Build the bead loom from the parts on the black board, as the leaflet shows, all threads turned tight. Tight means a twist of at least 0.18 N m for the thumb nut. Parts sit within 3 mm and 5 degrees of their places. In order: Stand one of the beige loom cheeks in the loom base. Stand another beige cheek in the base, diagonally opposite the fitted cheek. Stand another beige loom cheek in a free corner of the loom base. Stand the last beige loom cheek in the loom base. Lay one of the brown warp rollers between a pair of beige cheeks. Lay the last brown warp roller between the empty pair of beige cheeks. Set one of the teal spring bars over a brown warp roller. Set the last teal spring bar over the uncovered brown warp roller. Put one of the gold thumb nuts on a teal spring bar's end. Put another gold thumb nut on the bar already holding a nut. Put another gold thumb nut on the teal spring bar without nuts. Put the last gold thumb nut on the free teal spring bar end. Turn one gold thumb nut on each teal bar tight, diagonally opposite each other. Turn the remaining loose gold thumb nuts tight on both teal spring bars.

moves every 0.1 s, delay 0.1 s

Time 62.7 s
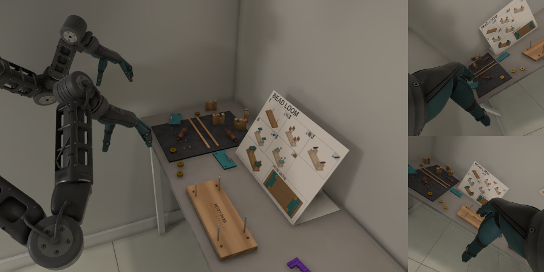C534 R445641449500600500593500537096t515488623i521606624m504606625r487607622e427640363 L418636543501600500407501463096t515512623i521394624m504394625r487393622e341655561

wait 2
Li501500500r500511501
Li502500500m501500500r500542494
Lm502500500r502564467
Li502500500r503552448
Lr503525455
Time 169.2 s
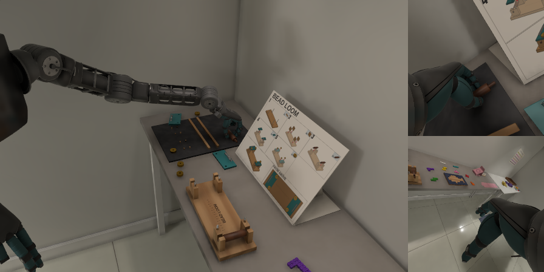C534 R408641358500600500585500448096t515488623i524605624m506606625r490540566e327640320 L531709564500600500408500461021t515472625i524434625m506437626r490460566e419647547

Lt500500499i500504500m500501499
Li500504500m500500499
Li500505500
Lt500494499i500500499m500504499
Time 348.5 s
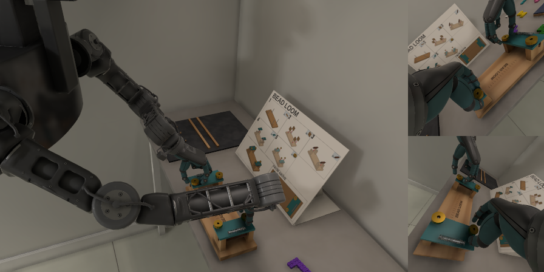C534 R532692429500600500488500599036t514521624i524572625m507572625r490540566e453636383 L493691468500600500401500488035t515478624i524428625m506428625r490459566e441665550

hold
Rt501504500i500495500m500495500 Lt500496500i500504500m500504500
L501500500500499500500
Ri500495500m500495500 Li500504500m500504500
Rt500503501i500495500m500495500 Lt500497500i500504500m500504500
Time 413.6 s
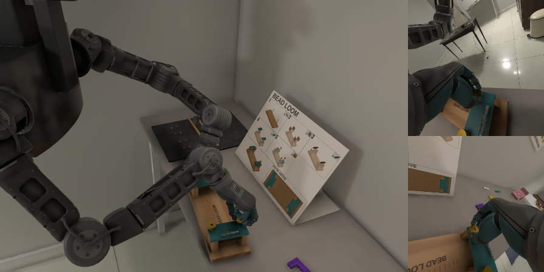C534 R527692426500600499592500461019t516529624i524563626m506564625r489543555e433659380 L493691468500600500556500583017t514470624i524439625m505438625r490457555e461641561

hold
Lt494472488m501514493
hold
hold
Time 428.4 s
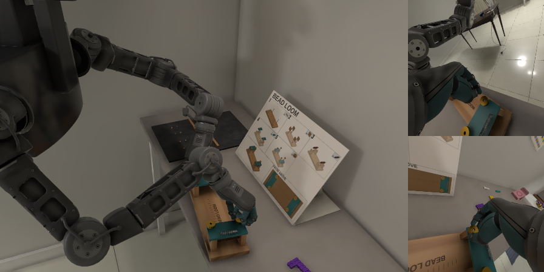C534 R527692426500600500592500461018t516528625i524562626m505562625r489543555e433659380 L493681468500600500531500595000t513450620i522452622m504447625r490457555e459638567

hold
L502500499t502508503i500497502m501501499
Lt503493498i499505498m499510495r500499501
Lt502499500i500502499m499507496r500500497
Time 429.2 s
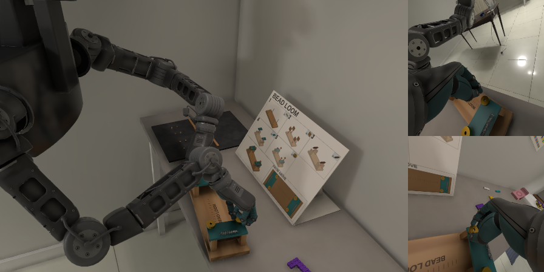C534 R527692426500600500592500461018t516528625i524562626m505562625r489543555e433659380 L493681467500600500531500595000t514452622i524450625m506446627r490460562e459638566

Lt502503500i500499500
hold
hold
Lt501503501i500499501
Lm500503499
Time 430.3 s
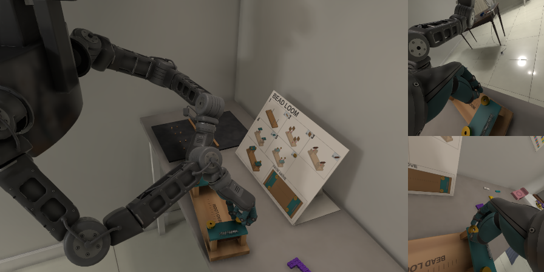C534 R527692426500600500592500461018t515529625i524562626m505562625r489543555e433659380 L493681467500600500531500595000t514455621i525449626m505447626r490459561e459638566

Lt500524502i501481501m501482500r500501505
Li500485500m501486500
Lt500507500i498493499
hold
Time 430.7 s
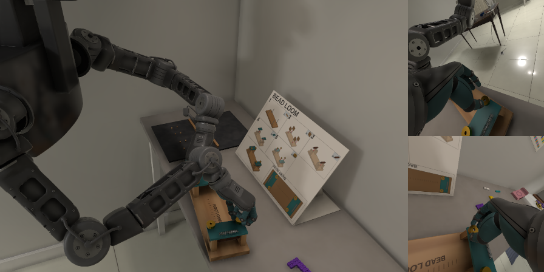C534 R527692426500600500592500461018t515529625i524562626m505562625r489543555e433659380 L493681467500600500531500595039t515480624i526427626m506426626r490460566e459638566

Lm500500499
hold
Lt500499501
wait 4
L502499503
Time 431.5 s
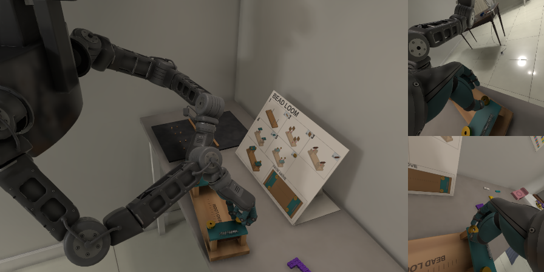C534 R527692426500600500592500461018t515529625i524562626m505562625r489543555e433659380 L493681467500600500531500595039t515480625i524426626m506426625r490460566e459638566

L503498505
L503498504
R501500499 L502499501
hold
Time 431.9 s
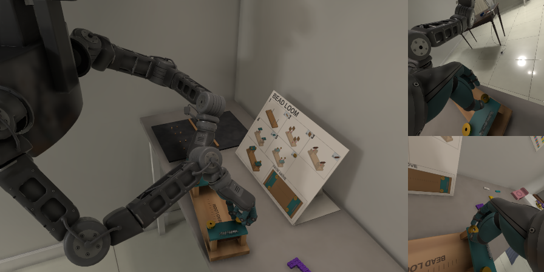C534 R527692426500600500592500461018t515529625i524562626m505562625r489543555e433659380 L494681469500600500531500595039t515480625i524426626m506426625r490460566e459638567

hold
L501507501
L501514501
L501517501
L501515500
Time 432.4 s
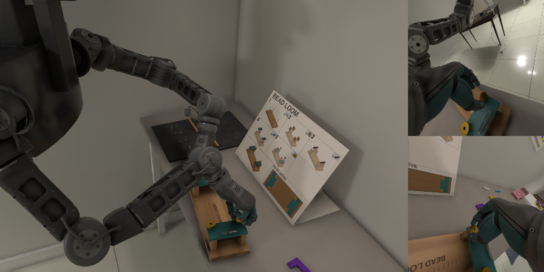C534 R527692426500600500592500461018t515529625i524562626m505562625r489543555e433659380 L494685469500600500531500595039t515480625i524426626m506426625r490460566e458639567

L500512500
L500510499
L501506499
L501504500
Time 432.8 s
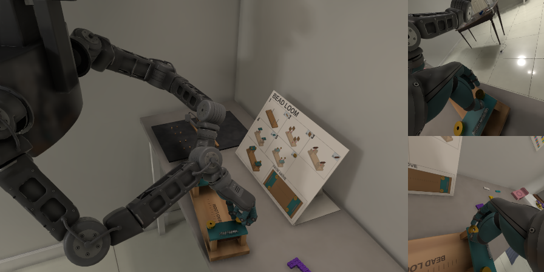C534 R527692426500600500592500461018t515529625i524562626m505562625r489543555e433659380 L495690469500600500531500595039t515480625i524426626m506426625r490460566e457641566

Rt500515495i498492497m501498499
hold
hold
hold
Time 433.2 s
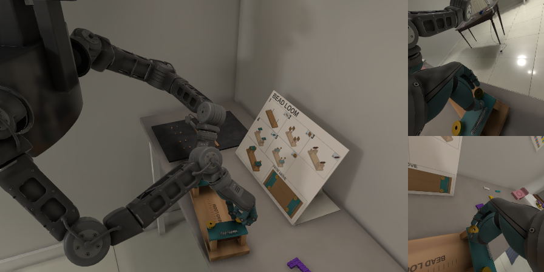C534 R527692426500600500592500461019t515529624i523562625m506562625r489543555e433659380 L495690469500600500531500595039t515480625i524426626m506426625r490460566e457641566

L498501500t500494500i500506500m501505500
L497502500
Lt500494500i499506500m500505500
L500501500t500495500i499506500m500505500
Lt500495500i500506500m500505500
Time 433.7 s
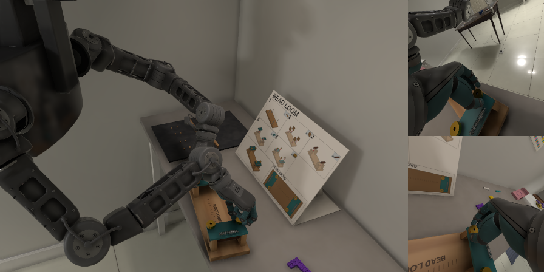C534 R527692426500600500592500461019t515529624i523562625m506563625r489543555e433659380 L494691469500600500531500595027t515474625i524433626m506431625r490460566e457641567

Lt500495500i500506500m500505500
Lt500500499m500505500
Lt500496499m500502499
L500500500t501490497i499505498m500504498r500500499
Lt501484496i499507497m500505497r500500497
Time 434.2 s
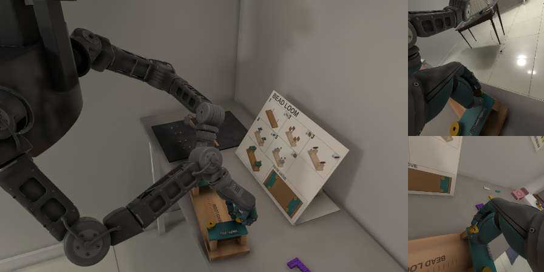C534 R527692426500600500592500461019t515529624i523562625m506563625r489543555e433659380 L494691470500600500531500595020t515472625i524438626m506436625r490460566e457641567

Lt501483495i499508497m499506497
Lt501485496r500500497
Lt502482494i498509497m499508497r500500497
L500499499500502500500t503473490i497514495m500512495
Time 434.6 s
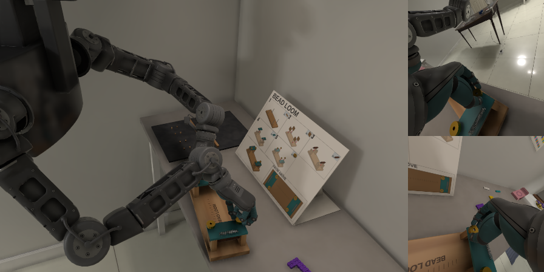C534 R527692426500600500592500461019t515529624i523562625m506563625r489543555e433659380 L494691470500600500531500595018t515470624i524438625m506436625r490460562e457641567

L500499499500503500500t503471489i497515495m500513495r500499497
L500499499500504500500r500499497
L500499499500504500500
L500500499500504500500t503471488m500513494r500499498
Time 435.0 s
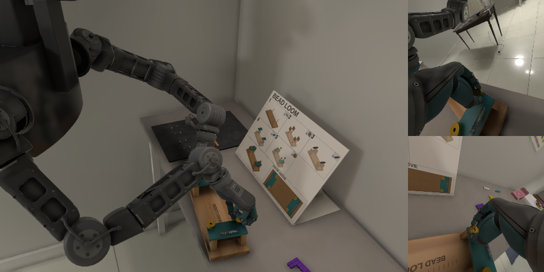C534 R527692426500600500592500461019t515528624i523562625m506563625r489543555e433659380 L494691470500600500535500594017t516470624i523438625m506437625r490459558e457641566

L500500500500504500500t502471488r500499498
L500500500500504500500
L500500499500504500500
L500500499500504500500
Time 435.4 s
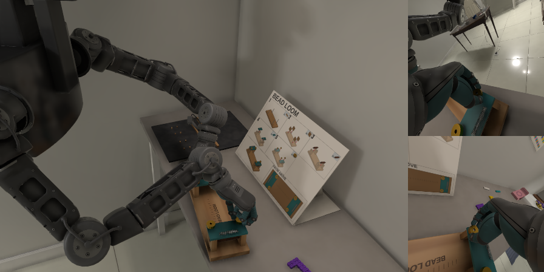C534 R527692426500600500592500461019t515528624i523562625m506563625r489543555e433659380 L494691470500600500541500591017t517470624i523438626m506437625r490458556e458641565

L500499500500504500500
L500499500500504500500
L500500500500504500500t499471488i498515494r500499499
L500500500500504500500
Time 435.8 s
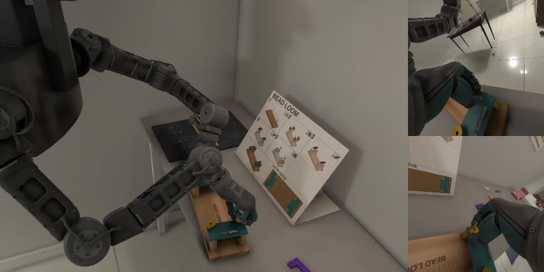C534 R527692426500600500592500461019t515528624i523562625m506563625r489543555e433659380 L494691470500600500545500589017t518470624i523438626m506437625r490458556e458641564

L500500500501504500500
hold
L500499500500501500500
Lt497472489
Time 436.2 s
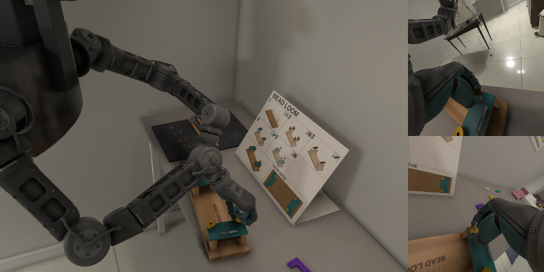C534 R527692426500600500592500461019t515528624i523562625m506563625r489543555e433659380 L494691470500600500548500587017t518469624i523438625m506437625r490457555e459641563

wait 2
L500500500500502500500
L500500500500504500500
L500499500500504500500
L500499500500504500500
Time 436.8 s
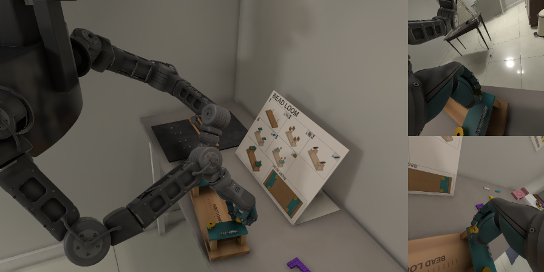C534 R527692426500600500592500461019t515528624i523562625m506563625r489543555e433659380 L494691470500600500550500586017t518470624i523438625m506437625r490457555e459641563

L500500500500504500500t496472489
L500500500500504500500
L500499500500504500500
L501499499500504500500
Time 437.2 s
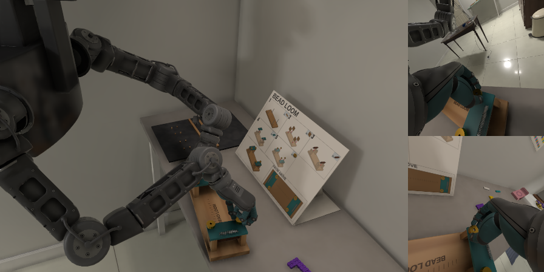C534 R527692426500600500592500461019t515528624i523562625m506563625r489543555e433659380 L494691470500600500555500584017t517469624i524439625m506437625r490457555e460641562

L501500499500503500500t495472488i498513495
hold
hold
L500499499500502500500
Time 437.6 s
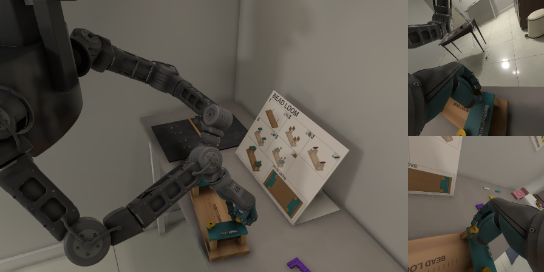C534 R527692426500600500592500461019t515529624i523562625m506563625r489543555e433659380 L494691470500600500557500582017t517469624i524439625m506437625r490457555e461641561

L500499499500504500500
L500499499500505500500
L500499499500505500500
L500500499500505500500
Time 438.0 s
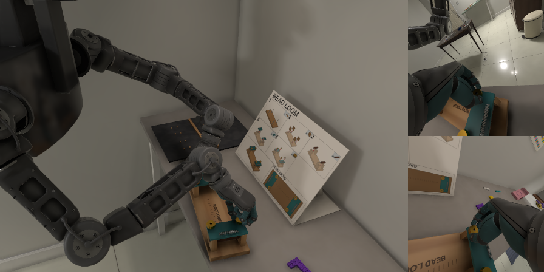C534 R527692426500600500592500461019t515528624i523562625m506563625r489543555e433659380 L494691470500600500562500579017t517469624i524439625m506437625r490457555e461641560

L500500500500504500500t494472489
hold
hold
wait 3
L499499500
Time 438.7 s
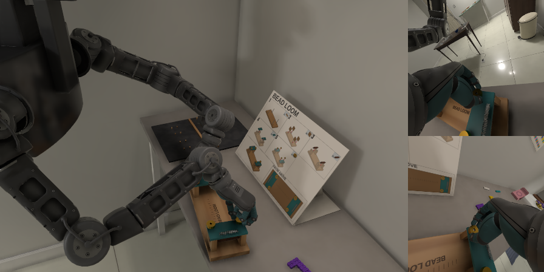C534 R527692426500600500592500461019t515528624i523562625m506563625r489543555e433659380 L494691470500600500564500577017t515470624i524439625m506437625r490457555e462641559

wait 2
L500500500500503500500
L500500500500505500500
L500499500500505500500
L499499500500505500500
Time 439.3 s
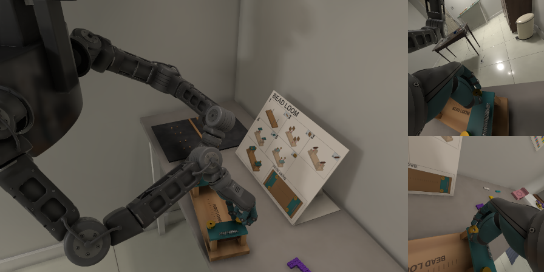C534 R527692426500600500592500461019t515528624i523562625m506563625r489543555e433659380 L494691470500600500567500574017t515470624i524439625m506437625r490457555e462641558

L499500500500505500500
L499500500500505501500
Rt502516496i500493498
hold
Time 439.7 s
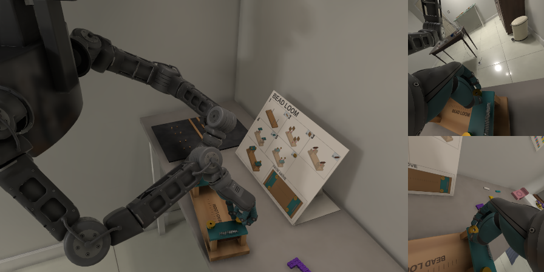C534 R527692426500600500592500461019t515528624i523562625m506563625r489543555e433659380 L494691470500600500570500571017t515470624i524439625m506437625r490457555e463641557

hold
L500499500500503500500
L500499500500504500500
L499500500500505500500
L499500500500505500500
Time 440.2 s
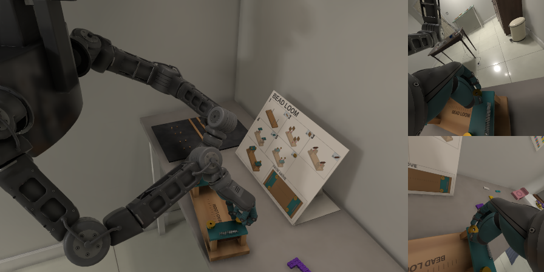C534 R527692426500600500592500461019t516529624i525562625m506563625r489543555e433659380 L494691470500600500572500569017t515470624i524439625m506437625r490457555e463641557

L500499499500505500500
L501499499500504500500t497471488i498509497
L501499499500503500500
hold
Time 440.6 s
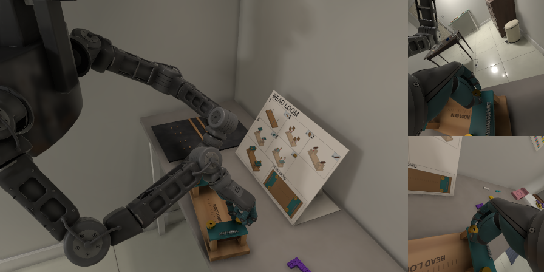C534 R527692426500600500592500461019t516529624i525562625m506563625r489543555e433659380 L493691470500600500576500565016t514469624i524441624m506436625r490457555e464641555

hold
L500500498500497500500t497475490i499508497m500512495
L500499498500493500500t496480492i499506498m500510496
L500499499500491500500t495483494i499504499m500508497e497498509
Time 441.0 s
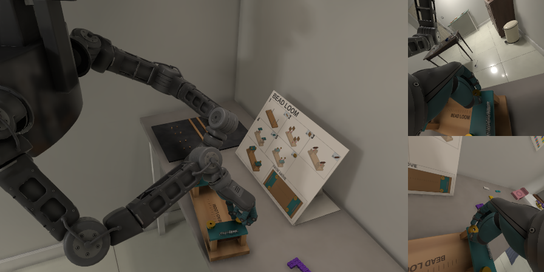C534 R527692426500600499592500461018t516529624i525562625m506563625r489543555e433659380 L493691470500600500575500566016t514469624i524441624m506436625r490457555e464641556

L500500499500491499500t496486495i499502499m500507497
Lt498488496i500502500m500507498
L501499499499498500500t499489497i500502500m500507498
Lt499490497i500501500
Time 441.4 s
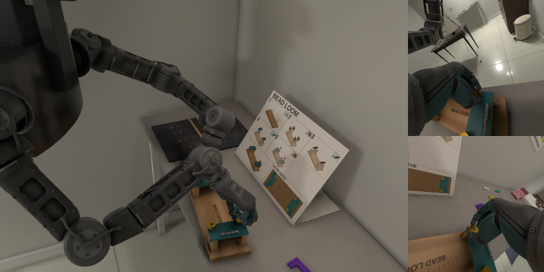C534 R527692426500600499592500461018t516530624i525563626m506564625r489543555e433659380 L493691470500600500567500574017t512469624i524440625m506434625r490457555e462640559

Ri498491497m500496499 L501500500500500500500t500491498
Rt501511497i498493498m500497499 Lt500493498m500505498
Rt500504499i499498499m500499499 Lt500498500i500501500m500502500
Rt500499500i500501500m500501500 Lt499501500i500499500m500499500
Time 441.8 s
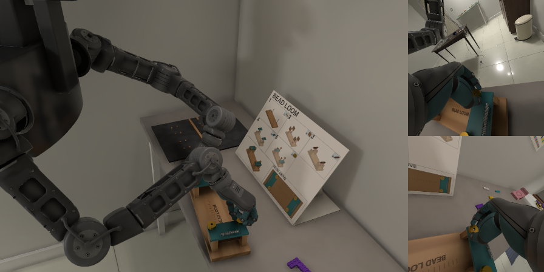C534 R527692426500600499592500461020t516529624i525564626m506565625r489543555e433659380 L494691470500600500567500574019t513471624i524440625m507434626r490457555e462640559

Rt500497500i500503500m500503500 Lt499503500i500497500m500497500
Rt500495500i500505500m500505500 Lt499505500i500494500m500495500
Rt500492500i500509500m500508500r500498505 Lt501507500i500489500m500493500r500502504
Rt500495500i500506500m500505500r501499505 Lt502505500i500491500m500497500r500501505
Ri499503500r501499505 Lt502502500i500495500r500501505
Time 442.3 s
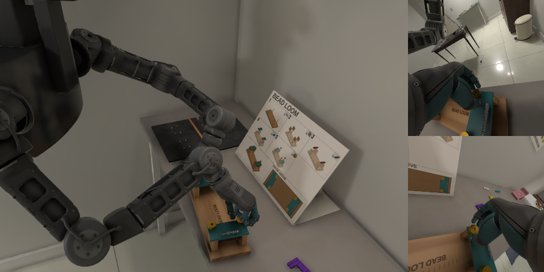C534 R527692426500600500592500461035t516522624i525572626m506572625r489541559e433659380 L494691470500600500567500574034t513477624i524430625m507427626r490458558e462640559

Rr500499506 Lm500502500r500501506
Rr500499505 Lt501500500r500501505
R500500500500499500500r500499504 Lr500501504
R500500500500493500500r500500502 Lr500500502
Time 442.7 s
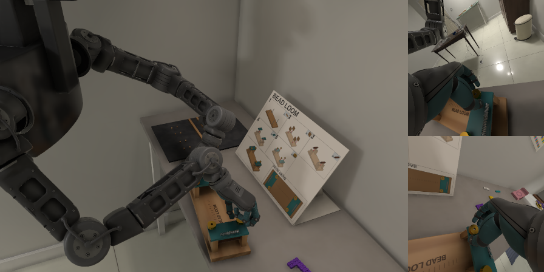C534 R527692426500600500592500461035t516522624i524572626m506572625r490540564e433659380 L494691470500600500567500574033t514477624i524429625m507429626r490459564e462640559

R500500500500485500500
R500501499500476500500 Lr500500501
R499501500500471500500
R499500500500473500500t499500500
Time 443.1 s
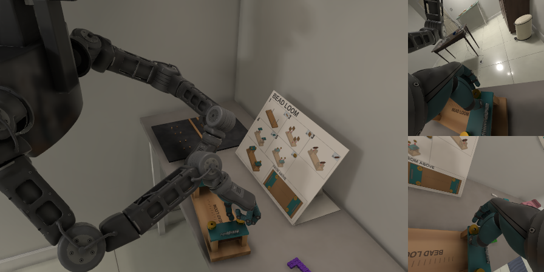C534 R527692426500600499600500491035t516522624i524572626m506572625r490540566e431658373 L494691470500600500567500574033t515477624i524429625m507429626r490460566e462640559

R500500500500479500500
R501500500501488500500
R500500500501495500500
R500500500500498500500
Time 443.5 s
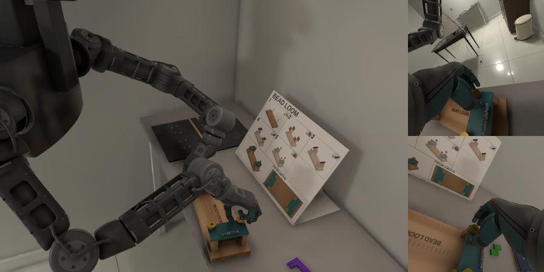C534 R527692426500600500599500511035t515522624i524572626m506572625r490540566e430656369 L494691470500600500567500574033t515477624i524429625m507429626r490460566e462640559

hold
hold
hold
R501501500t500505500i500494500m500495500 L501500498t500495500i500504500m500506499
R501501499 L502500496
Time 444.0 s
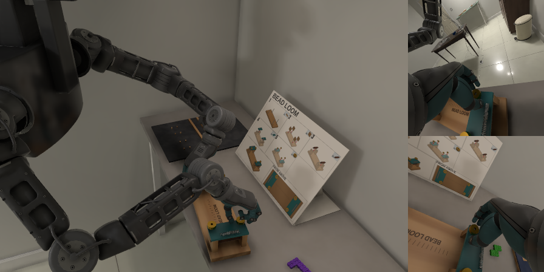C534 R527692426500600500599500512035t515522624i524572626m506572625r490540566e430656369 L494691470500600500567500574033t515477624i524429625m507429626r490460566e462640559

R501501499t500505500i500494500m500495500 Lt500495500i499504500m500506500
Rt500504500i500494500m500495500 Lt500496500i499504500m500505500
Rt500504500i500494500m500495500 L500500500t500501500i500504500m500504500
Rt500504500i500494500m500495500 Lt500501500i500504500m499500500
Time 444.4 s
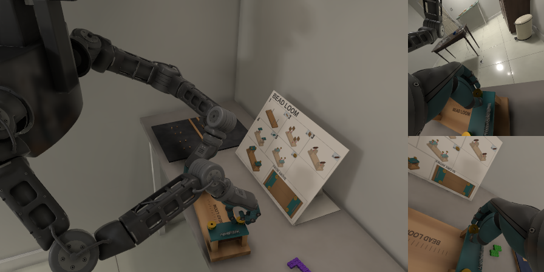C534 R527693426500600500599500512022t515527624i524564626m506565625r490540566e430656369 L494691469500600500567500574023t515473625i523434625m507436626r490460566e463640557

Rt500499500i500499499m500495500 Li500504500
Rt501504499i499496498m500499499 Li500504500
Rt501510497i499493498m500497498r500500498 Lt500496499i500501499m500503499
Rt501516496i499491498m499495497r500500497 Lt501492498i499502499m500505498r500500498
Rt501516495i499490497m499494497 Lr500500497
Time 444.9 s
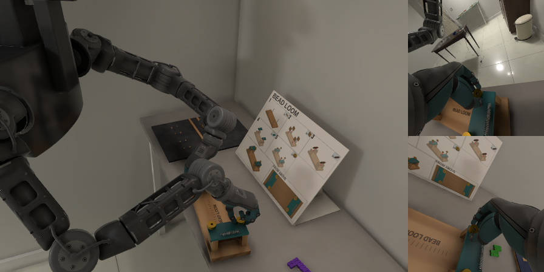C534 R527693426500600500599500512020t515528624i524563626m507563625r490540565e430656369 L494691469500600500567500574021t515473624i524437625m506436625r490460566e463640557

R500500500500502500500t502523492i498486495m499490495r500500497 Lt501492498i499503499
R500500500500503500500t503526491i497485495m500488495r500500497 Lt500492498i500504499m500504499r500500497
R500500500500504500500t503527490 Lt500491498i500505499m500505499r500500497
R500499500500504500500i497485495m500488495r500501497
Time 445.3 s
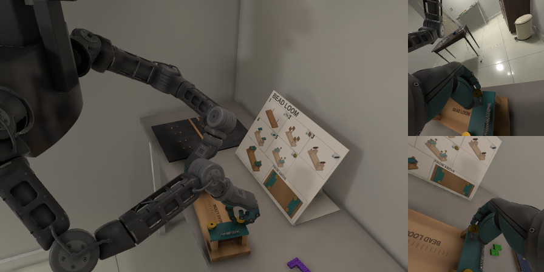C534 R527693426500600500600500510017t514530624i525562626m506562624r490540561e430657369 L494691469500600500567500574020t515472624i523437625m506437625r490460563e463640557

R500500500500504500500t504528489i497484494 Lm500505498r500500497
R500500500500504500500m499487494r500501497
R500500500500504500500t505529489r500501497 Lr500499497
R500500500500504500500
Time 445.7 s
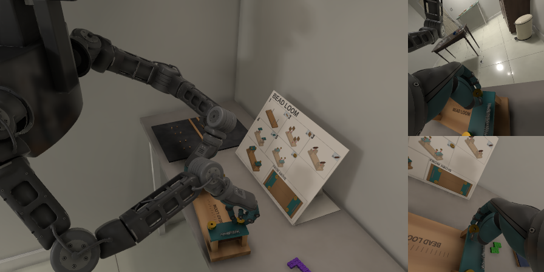C534 R527693426500600500600500504017t514530624i525562626m506562625r490541558e430657371 L494691469500600500567500574019t515472624i524438625m506437625r490459559e463640557

R500500499500503500500
R500500500500503500500 Lr500499498
R500500500500504500500t505521493i497487496m500490496r500501499
R500500500500504500500t505520493i497488496m500491496
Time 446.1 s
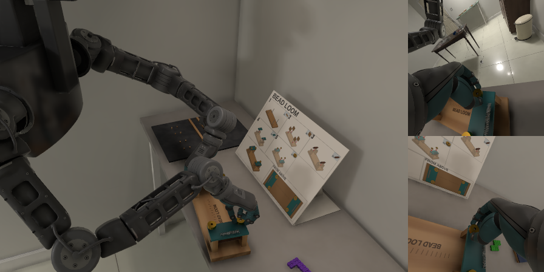C534 R527693426500600500600500499017t513530624i525562626m506562625r490542556e430658371 L494691469500600500567500574019t515472624i524438625m506437625r490458557e463640557

R500500500500504500500
R500500500500504500500t506523492i497486495m499489496
Rt507526491i497485495m499488495
Rt508529489i497484494m499486494
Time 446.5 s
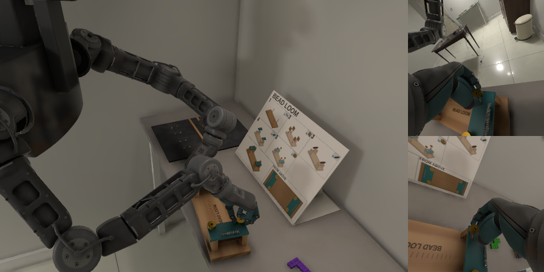C534 R527693426500600500600500494017t512530624i524562626m506563625r490543555e431658373 L494691469500600500567500574019t515472624i524438625m506437625r490458556e463640557

hold
Rm500487494
hold
R500500499500502500500e502497499
R500500499500503500500
R500500500500504500500
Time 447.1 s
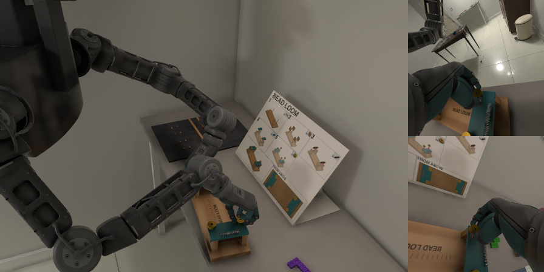C534 R527693426500600500600500492017t513530624i525562626m506562625r490543555e431658373 L494691469500600500567500574019t515472624i524438625m506437625r490458556e463640557

R500500500500504501500
R500500499500504501500t509529488i496483493
R500500499500504500500
R500500499500504500500
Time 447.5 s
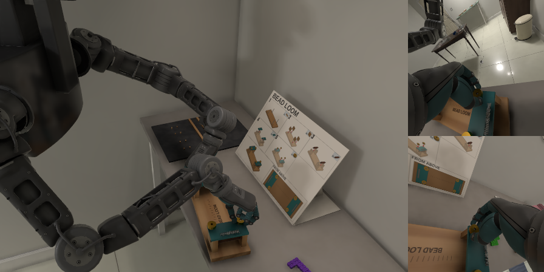C534 R527693426500600500599500487016t512530624i524561626m506562625r490543555e431658373 L494691469500600500567500574019t515472624i524438625m506437625r490458556e463640557

R500499499500504500500
Rt511529488
hold
hold
hold
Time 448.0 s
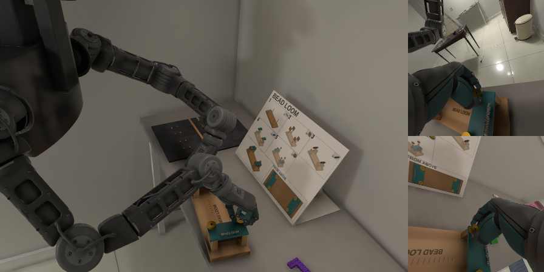C534 R527693426500600500599500483017t512530624i524561625m506562625r490543555e431658374 L494691469500600500567500574019t515472624i524438625m506437625r490458556e463640557

R501500500500503500500
R501500500500504500500
R500499500500505500500t513530488i497484494
R500499499499504500500
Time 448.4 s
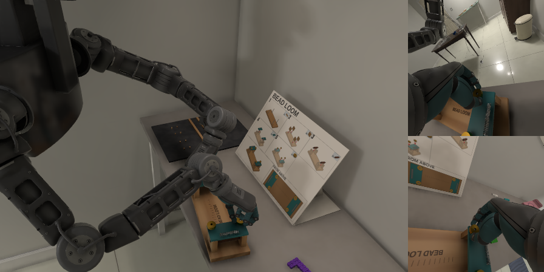C534 R527693425500600500598500480017t512530624i524561625m506562625r490543555e431658375 L494691469500600500567500574019t515472624i524438625m506437625r490458556e463640557

R500500499500505500500
R501499500500505500500
R501499500 Lt501489498m500506498r500499500
Lt502488497i499504499
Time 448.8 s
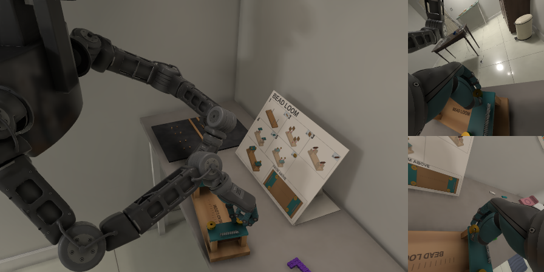C534 R527693425500600500597500474017t512530624i524561625m506562625r490543555e432659376 L494691469500600500567500574019t515472624i524438625m506437625r490458556e463640557

Lt502486496i499505498m500507497
Rt514530488
R500500500500500500500t514527489i497485494m500489495 Lt502485496i499506498m500508497
R500500500500497500500t514523492i497487495m500491496
R500499500500493500500t512519494i497489496m500493497
R500499500500491500500t510516495i497491497m499494498 Lt501490498i499504499m500506498
